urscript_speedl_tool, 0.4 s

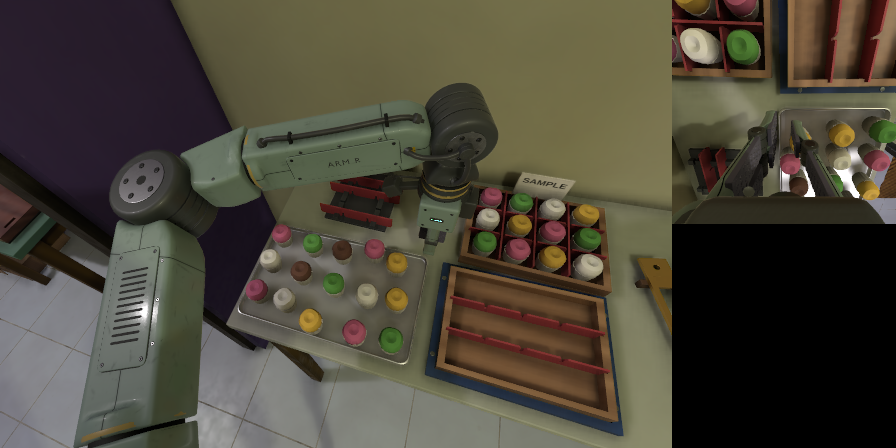R 110 493 290, 1 100 0, -33 0 -95, 18. Base. Camera 584, -10 82 56, 99 12 0

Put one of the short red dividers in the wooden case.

speedl(in_tool([-0.223, -0.091, -0.001, -0.01, -0.01, 0.02]), a=5)
rq_move(217)
set_base([0.000, 0.000, 0.000])
